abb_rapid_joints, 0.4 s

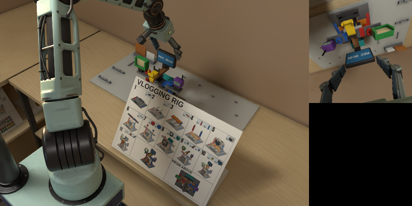R joints -53 39 -51 95 40 35 -12, 654 155 258, 47 0 -88, 0 100 0, 101. Torso joints 420. Base. Camera -197 -388 912, 60 41 -69, 61 -79 5
MoveAbsJ [-53.3,39.3,-51.4,94.6,40.4,34.9,-12.1], vmax, fine, tool0;
g_MoveTo 101.1;
Set_torso [419.9];
Set_base [0.0,0.0,0.0];

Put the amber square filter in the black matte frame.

MoveAbsJ [-46.0,42.4,-50.9,81.8,38.6,44.6,-10.7], vmax, fine, tool0;
g_MoveTo 84.0;
Set_base [0.0,0.2,0.0];
